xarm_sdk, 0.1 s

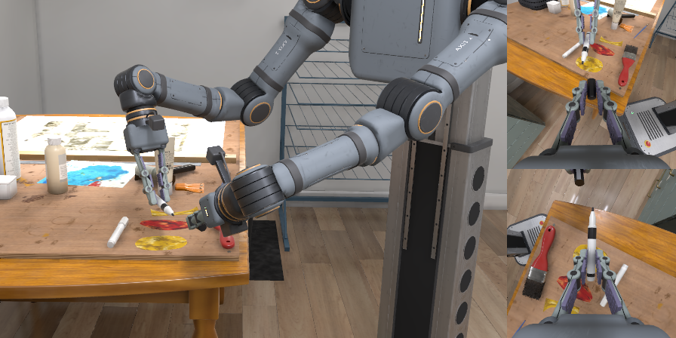R 528 -268 109, 9 41 -91, 94 -33 -6, 13. L 557 -108 109, -25 -83 -50, -97 24 7, 16. Camera 1277 704 524, -70 -66 -28, -69 72 2
right.set_servo_cartesian([527.8, -267.7, 109.0, -176.1, -24.7, 68.8])
right.set_gripper_position(105)
left.set_servo_cartesian([557.4, -107.7, 108.9, 171.7, -59.9, -96.9])
left.set_gripper_position(125)

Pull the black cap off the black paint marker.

right.set_servo_cartesian([522.0, -334.9, 100.6, -177.9, -24.2, 58.1])
right.set_gripper_position(79)
left.set_servo_cartesian([544.4, -114.6, 80.1, 172.9, -60.1, -97.4])
left.set_gripper_position(91)
